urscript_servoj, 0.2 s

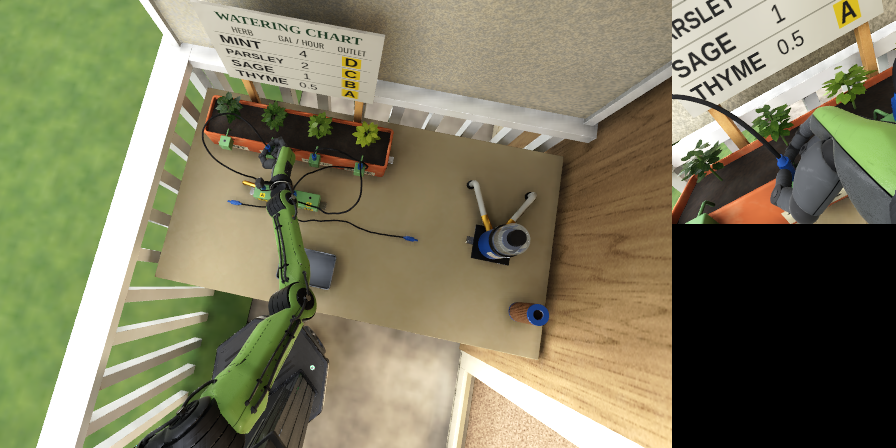R joints 14 38 52 -9 112, 594 -571 119, 86 17 -49, 20 -98 1, 0, tips 18 37 105, 19 59 108, 7 45 63, -11 44 55. Torso joints 808. Base. Camera 132 -497 1234, 13 -9 -99, -61 -79 -1
servoj([0.2496, 0.6710, 0.9034, -0.1513, 1.9470])
rq_move(255)
set_thumb([0.018, 0.037, 0.105])
set_index([0.019, 0.059, 0.108])
set_middle([0.007, 0.045, 0.063])
set_ring([-0.011, 0.044, 0.055])
set_torso([0.808])
set_base([0.000, 0.000, 0.0000])

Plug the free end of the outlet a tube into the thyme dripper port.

servoj([0.2451, 0.6737, 0.9061, -0.1653, 1.9553])
set_thumb([0.018, 0.038, 0.104])
set_index([0.019, 0.057, 0.107])
set_base([0.000, 0.000, 0.0001])
